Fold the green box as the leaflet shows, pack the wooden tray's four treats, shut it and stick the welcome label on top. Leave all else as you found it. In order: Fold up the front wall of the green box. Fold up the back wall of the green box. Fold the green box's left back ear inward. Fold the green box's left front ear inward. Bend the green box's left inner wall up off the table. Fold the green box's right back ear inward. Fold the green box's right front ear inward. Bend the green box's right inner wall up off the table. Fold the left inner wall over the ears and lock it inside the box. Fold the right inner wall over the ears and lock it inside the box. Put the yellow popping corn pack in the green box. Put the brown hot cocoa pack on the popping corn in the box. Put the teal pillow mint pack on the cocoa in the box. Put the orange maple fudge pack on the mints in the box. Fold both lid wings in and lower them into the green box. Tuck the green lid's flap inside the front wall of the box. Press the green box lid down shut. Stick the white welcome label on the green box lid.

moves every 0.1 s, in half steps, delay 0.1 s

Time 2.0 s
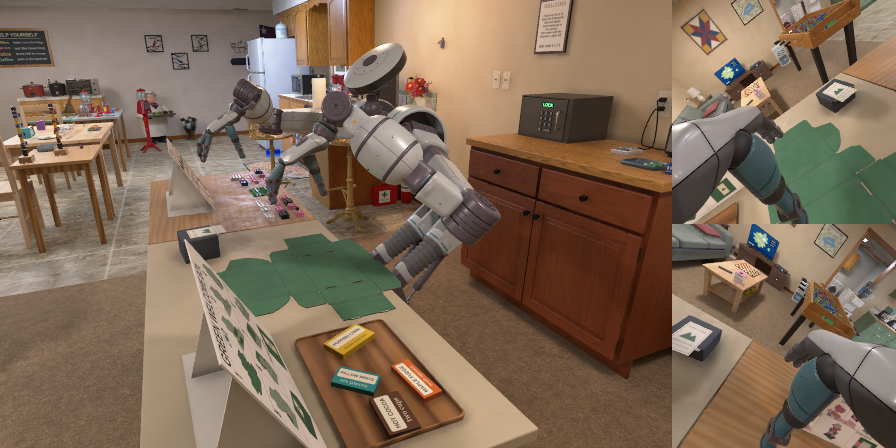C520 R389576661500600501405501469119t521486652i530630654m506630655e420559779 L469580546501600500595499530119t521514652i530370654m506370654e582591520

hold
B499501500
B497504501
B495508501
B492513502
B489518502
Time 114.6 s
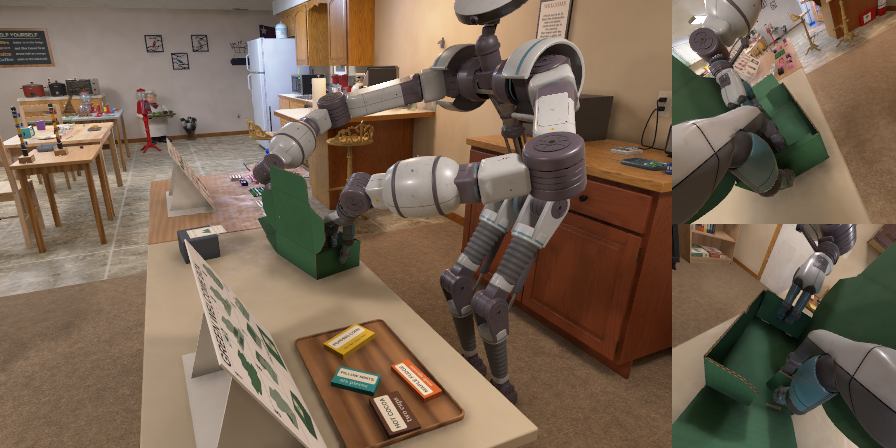C520 R457633583499600499546500411000t525546653i531566654m506559650e493540695 L497628547498600502558503418028t522461652i530415655m506410654e609549477

Lt500498500i500506499m500501500
Lt500497499i499507499m500502500
Lt500496499i499508499
Lt500496498i500508498m500502499
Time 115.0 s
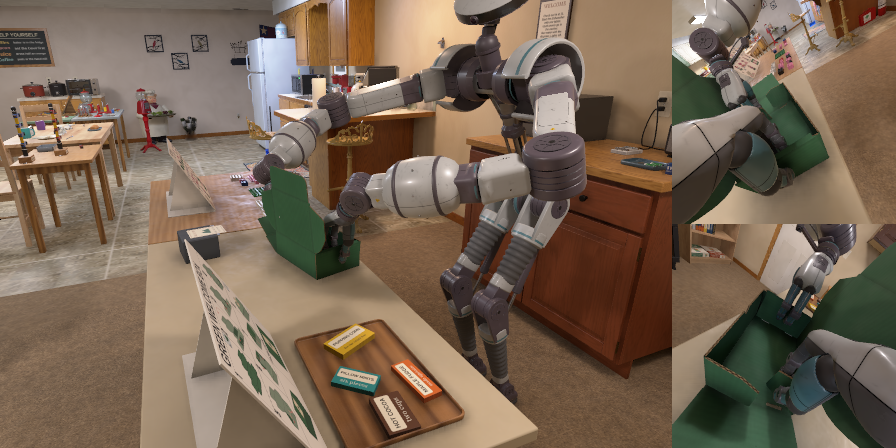C520 R457633583499600499546500411000t525546653i531566654m506559650e493540695 L497628547498600502558503418023t522458652i530416655m506412654e609549477

Lt500495499i500508498m500502499
Lt500495499i500508498m500502500
Lt500495499i500508498m500502500
L498502498502500500500t500494498i500508498m500502500
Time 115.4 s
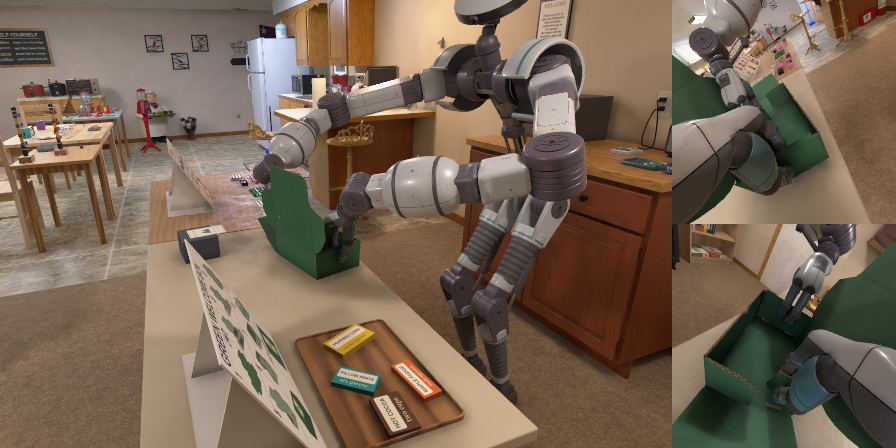C520 R457633583499600499546500411000t525546653i531566654m506559650e493540695 L497628547498600502558503418018t522456651i530420654m506414654e609549477

L498502496508500504500t501492498i500508498m500502499
L498502494514500508500t501491497i500508498m500502499
L500500494516500512500t501490497i499508498m500502499
L498500494516502512500t501490497i499508498m500502500
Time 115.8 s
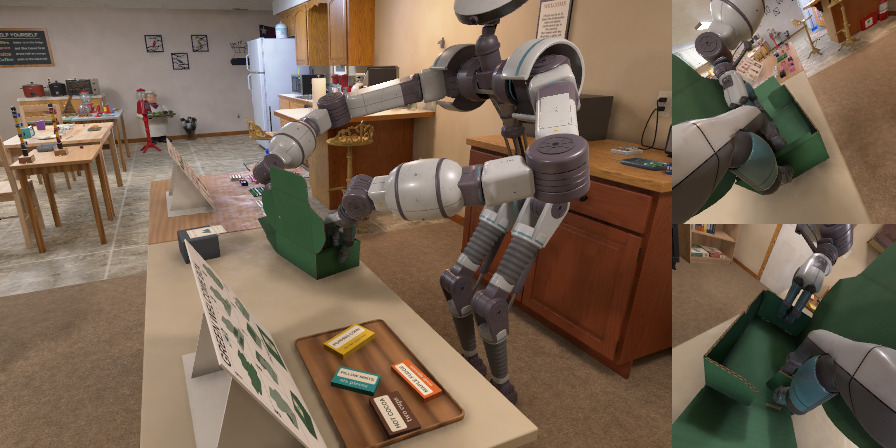C520 R457633583499600499546500411000t525546653i531566654m506559650e493540695 L497628547494599508558510419014t522454651i530423654m506417653e613551476

L498500494t501489497i500508498m500502500
Lt501488496i500508497m500502500
Lt501488496i500509497m500503500
Lt501487495i500510497
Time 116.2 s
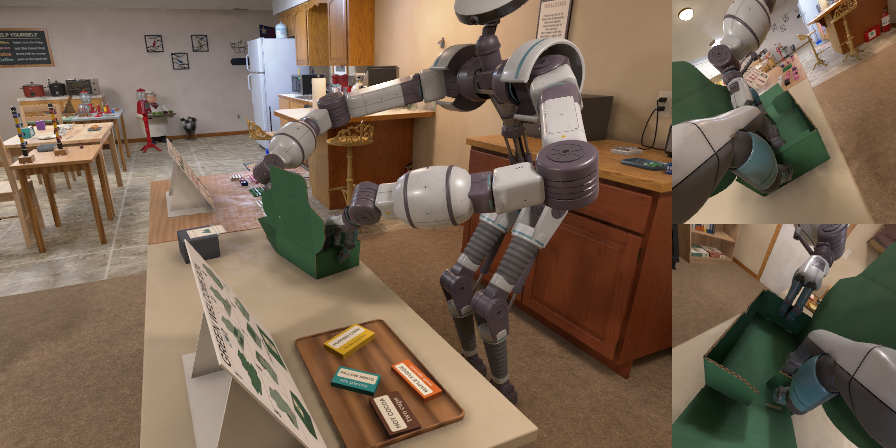C520 R457633583499600499546500411000t525546653i531566654m506559650e493540695 L497628546490599514556517419009t523452651i530425653m506419653e616553476

Lt501486495m500502499
Lt501485495i499510497m500502500
Lt501484494i499511496m500502499
Lt501483494i499512496m500503500
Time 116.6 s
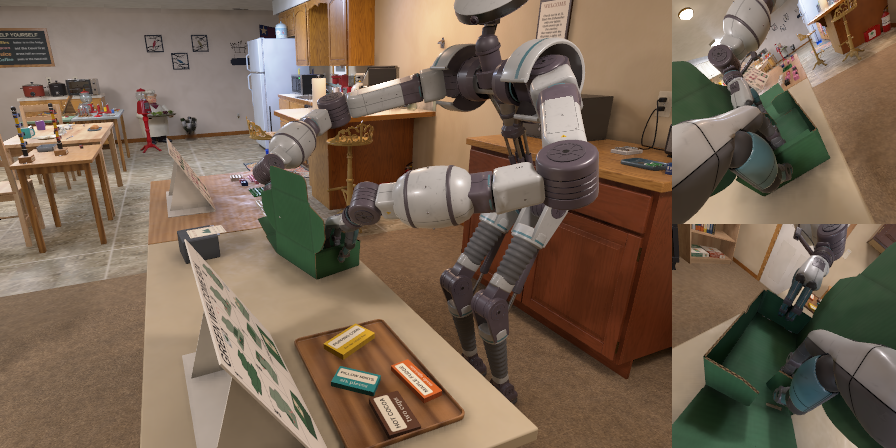C520 R457633583499600499546500411000t525546653i531566654m506559650e493540695 L497628546490599514556517419006t523451651i530426654m506422652e616553476

Lt501482493i500513496
L494500502506500502500t502481493i500514496m500502500
L496500500514500508500t502480492i500515495m500502499
L498502498518500512500t502478491m500503499e530524500
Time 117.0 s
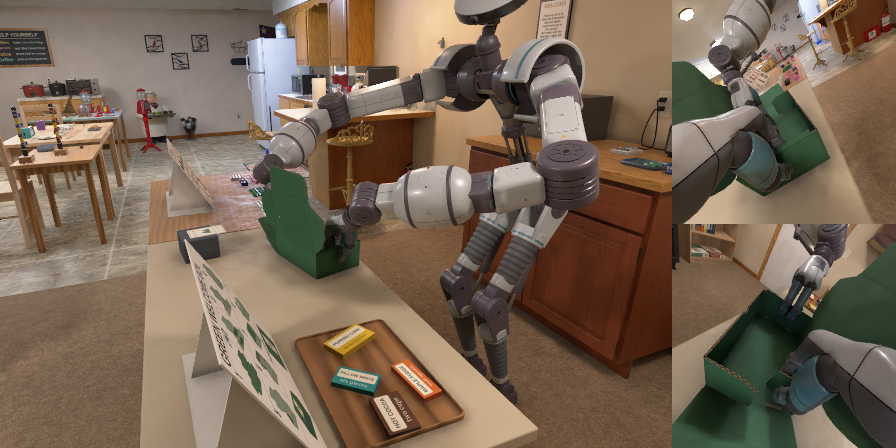C520 R457633583499600499546500411000t525546653i531566654m506559650e493540695 L497628546489598516556519420005t523451651i530427654m506425652e618554476

L500504496520500514500t502476490i499515494
L498502496518500512500t502476490i499517494m500504499
Li499517493
hold
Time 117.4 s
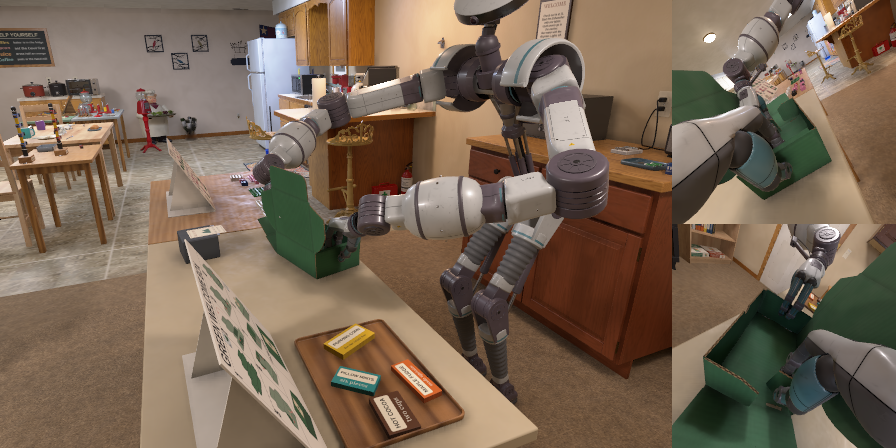C520 R457633583499600499546500411000t525546653i531566654m506559650e493540695 L498627546481594527554534423004t522450651i530426655m506424653e623559477

hold
L494502504496500496500
L492502506486500490500
L490502508480500484500
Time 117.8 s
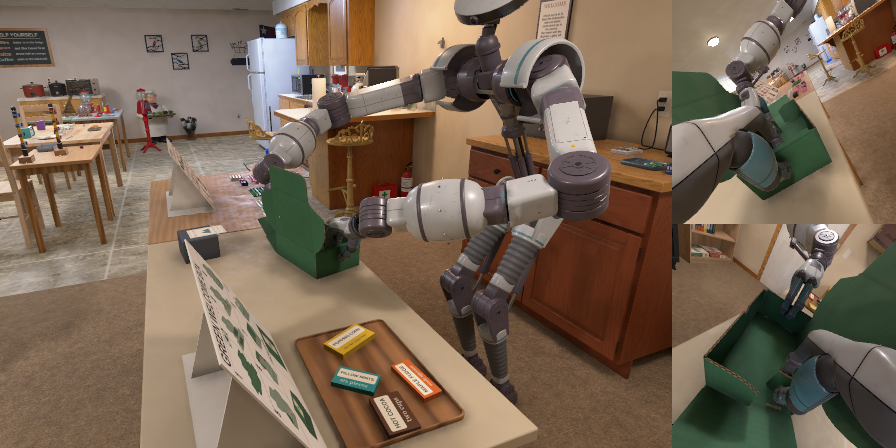C520 R457633583499600499546500411000t525546653i531566654m506559650e493540695 L498628546482595525555531423004t522450651i529426654m506424653e621557476

L488502508478502482500e452456495
L488502508476500482500
L490504508476500482500
L490504508480500486500
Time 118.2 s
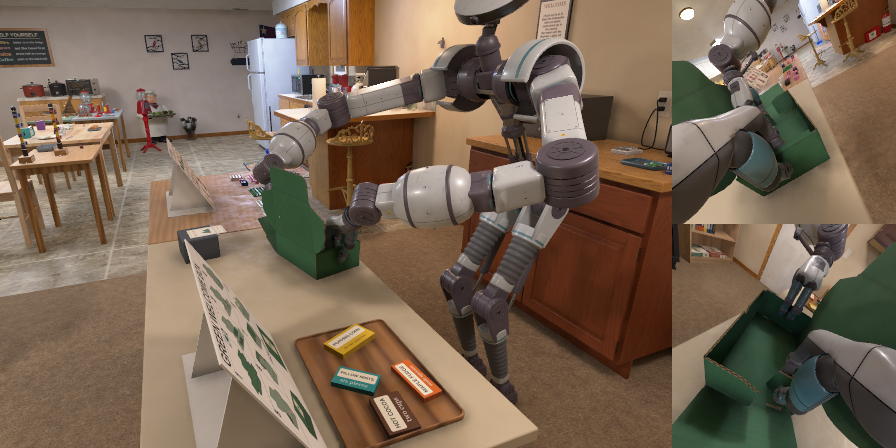C520 R457633583499600499546500411000t525546653i531566654m506559650e493540695 L498628546493599510557512419003t522451651i529428654m506426652e612549476

hold
hold
hold
R500516504502496498500t500515495i499491497m500499500 L492508502498500498500
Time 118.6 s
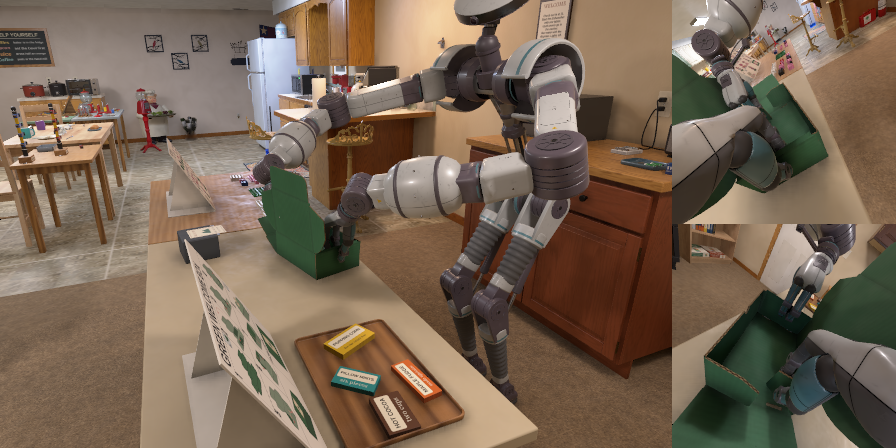C520 R457633583499600499546500411000t525546653i531566654m506559650e493540695 L497628546497600503558504418003t522451652i529428654m506426652e609548476

R496508510t500501500i500499500m500499500 L492510504496500496500
R494506514500494498500t500499500i500501500m500501500 L492512504496500496500
R494506514500494498500 L494514504496500496500
R494504516500494498500t500500499i500501499m500501499 Lt502475489i500515495
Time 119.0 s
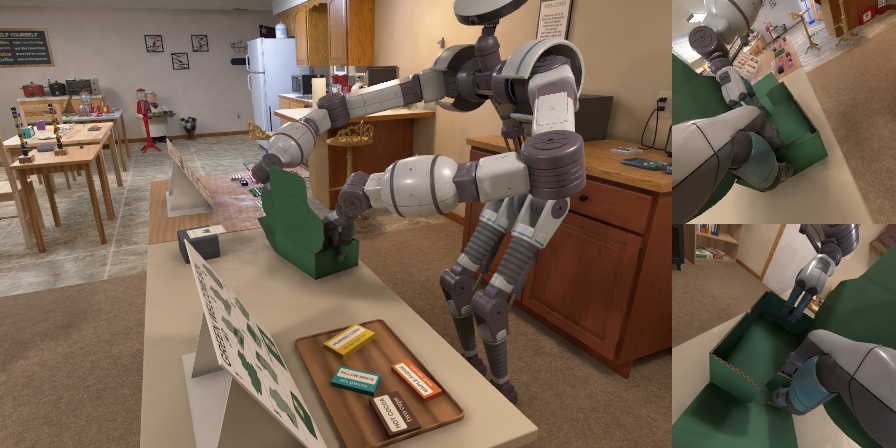C520 R456633585499600500548500413000t525544653i531567654m506561651e493540696 L496628547499600501558501418003t522451652i529428653m506426652e608547477

R494502514500494498500i500502500m500501500
R492502514t500496499i500505500m500505500
R494494512502496498500t498492500i500510501m500511501
R494458510t497488500i499511501m500514502e496472510
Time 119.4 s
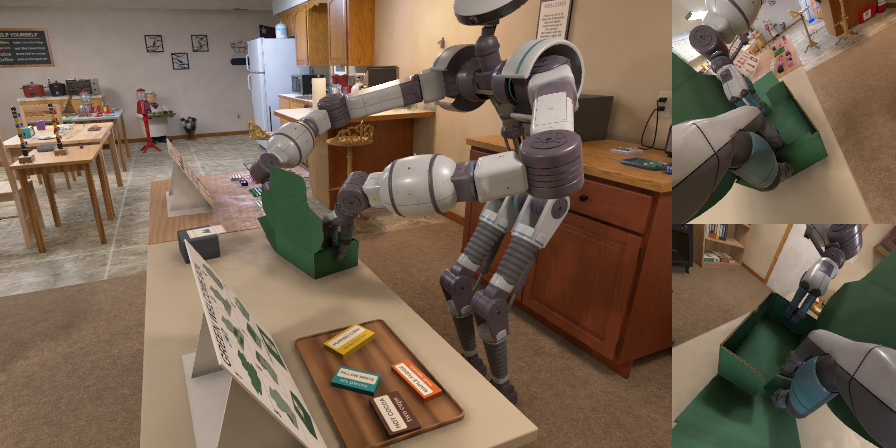C520 R455632588500600500551500414010t524540653i531573654m506567651e494540698 L496628547499600501558501419003t522451652i530428654m506426652e607547477

R498418504500498500500t497494501m500514503e492450516
R498392500t498499500e492440520
R504394498t499503500m500503501e494444520
R514402496498498500500m500500501e496452524
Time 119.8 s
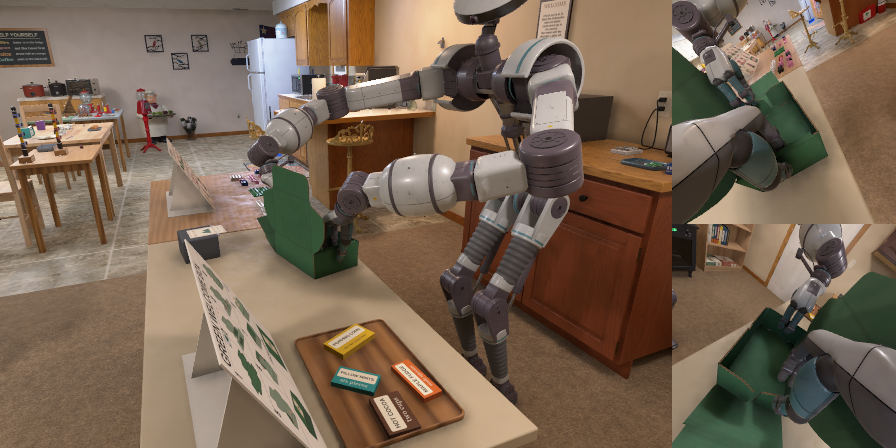C520 R455613589499600500552500414025t521534653i530580654m506580654e492530702 L496628547499600501558501419003t522451652i530428654m506426652e607547477

R532414488494494500500e498460524
R560448479488490504500
R586482471484486506500
R604508469482484506500e508518530
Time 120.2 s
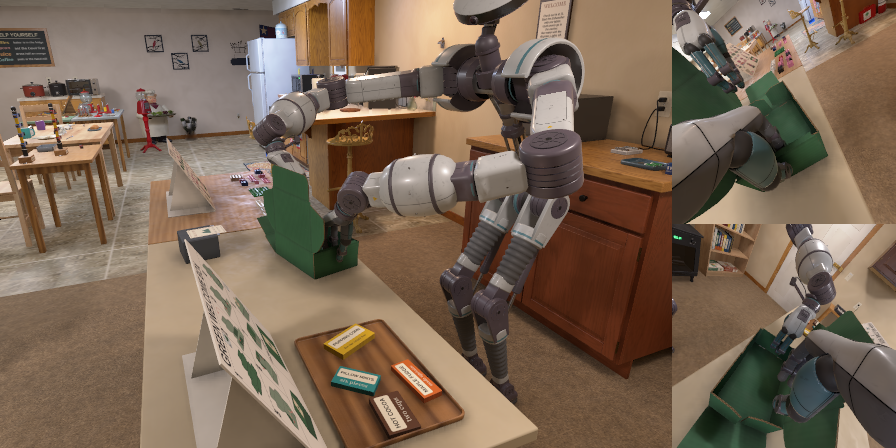C520 R467601585496600492557496418024t521536653i530580654m506580654e493525708 L496628547499600501558501419003t522451652i530428654m506426652e607547477

R604508467480484506500e508516524
R602508465480484508500
R600508463480484508500
R597516457484486506500e502524494
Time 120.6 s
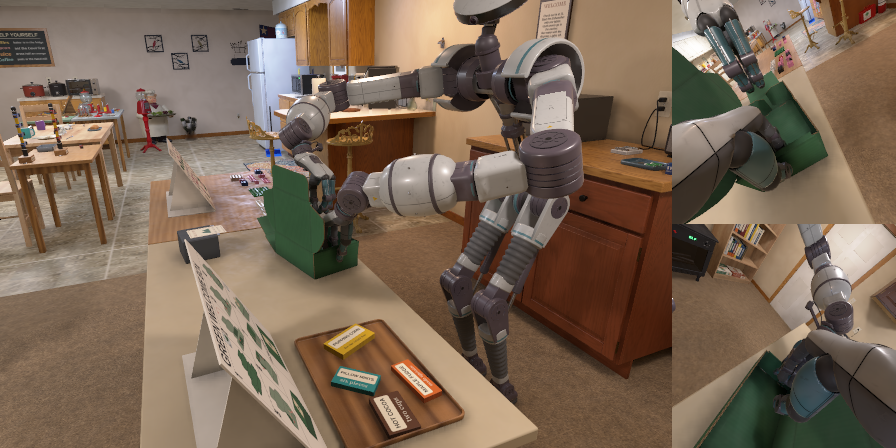C520 R487602577492597479566489426024t521536653i530580654m506580654e494528712 L496628547499600501558501419003t522451652i530428654m506426652e607547477

R587518443486488504500e496520472
R571524425e491518444
R557534415e489520424
R539548419e491526422
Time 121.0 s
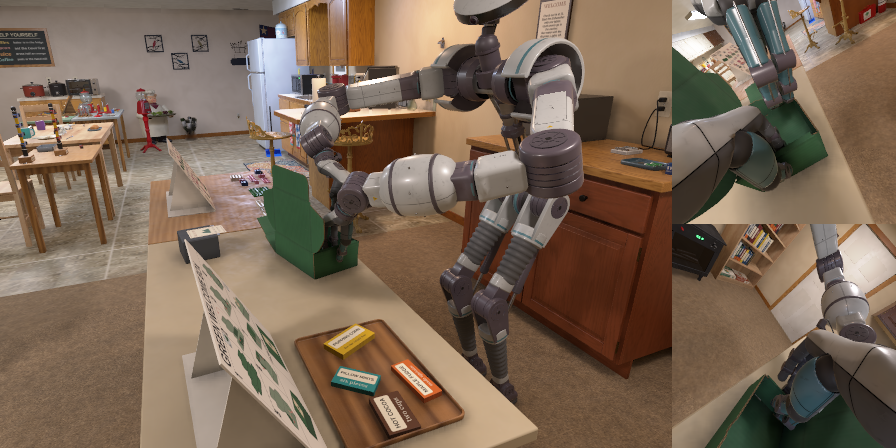C520 R503606563491596473570487430024t521536653i530580654m506580654e493532702 L496628547499600501558501419003t522451652i530428654m506426652e607547477

R527558434e497532432
R514558464e503534460
R502542486e504526484
R498538500498500500500e506522496
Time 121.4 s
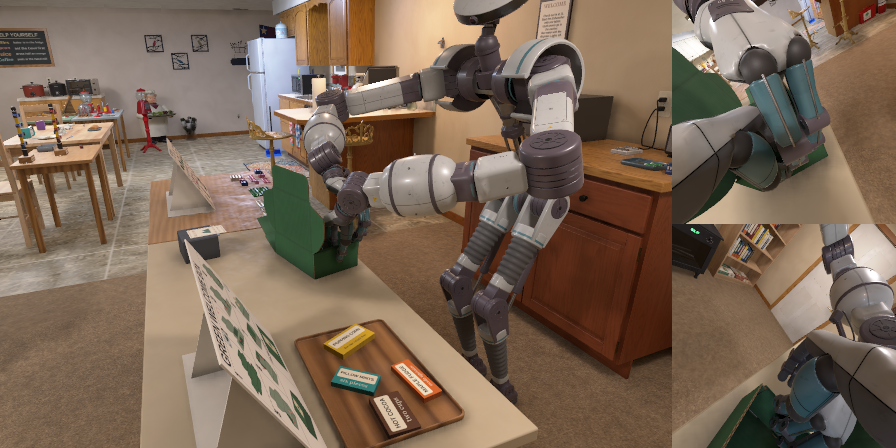C520 R506617554491596473570486430024t521536653i530580654m506580654e493538692 L496628547499600501558501419003t522451652i530428654m506426652e607547477

R500534500
R502522494
R506512490
R506502488
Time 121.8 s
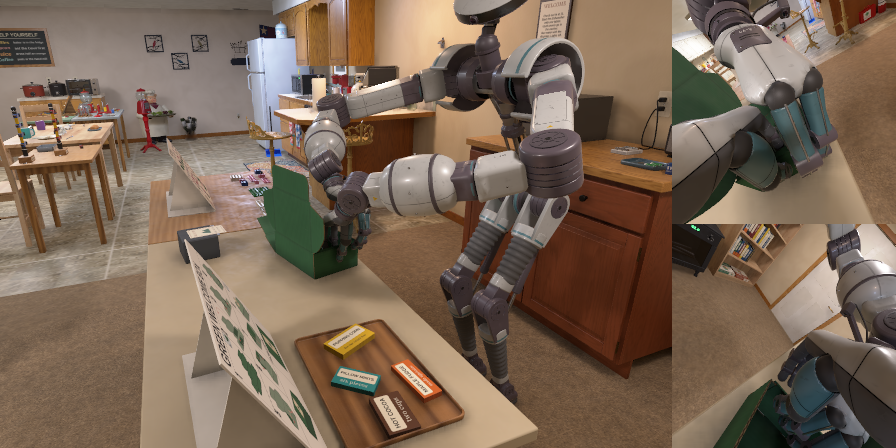C520 R507621553491596472570486430025t522535653i530580654m506580654e493541691 L496628547499600501558501419003t522451652i530428654m506426652e607547477

R506502488
R504504490
Rt500505499
R500504496t500506499
